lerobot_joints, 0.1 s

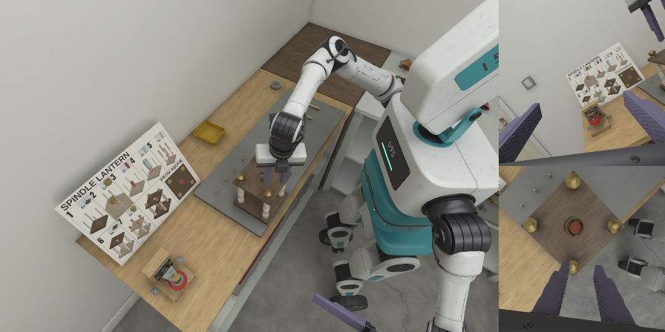R joints 121 0 -107 71 -57 90 152, 463 23 267, 1 -8 -100, -100 -6 -1, 38. L joints -10 35 58 116 108 -75 114, 418 418 315, 83 -55 -7, -53 -75 -40, 128. Torso joints 395. Base. Camera 553 500 1012, -1 -58 -82, -100 0 2
{"right_j1.pos": 121.2, "right_j2.pos": -0.1, "right_j3.pos": -107.4, "right_j4.pos": 71.0, "right_j5.pos": -57.4, "right_j6.pos": 89.6, "right_j7.pos": 151.8, "right_grip.pos": 29, "left_j1.pos": -10.1, "left_j2.pos": 34.6, "left_j3.pos": 57.7, "left_j4.pos": 115.9, "left_j5.pos": 107.9, "left_j6.pos": -75.5, "left_j7.pos": 113.9, "left_grip.pos": 100, "t1.pos": 395.5, "forward.pos": 0.0, "left.pos": 0.0, "turn_left.pos": 0.0}

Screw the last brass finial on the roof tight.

{"right_j1.pos": 123.8, "right_j2.pos": -0.9, "right_j3.pos": -106.0, "right_j4.pos": 71.4, "right_j5.pos": -57.9, "right_j6.pos": 94.3, "right_j7.pos": 145.1, "right_grip.pos": 61, "left_j1.pos": -10.1, "left_j2.pos": 34.6, "left_j3.pos": 57.7, "left_j4.pos": 115.9, "left_j5.pos": 107.9, "left_j6.pos": -75.5, "left_j7.pos": 113.9, "left_grip.pos": 100, "t1.pos": 395.5, "forward.pos": -0.1, "left.pos": 0.0, "turn_left.pos": 0.0}
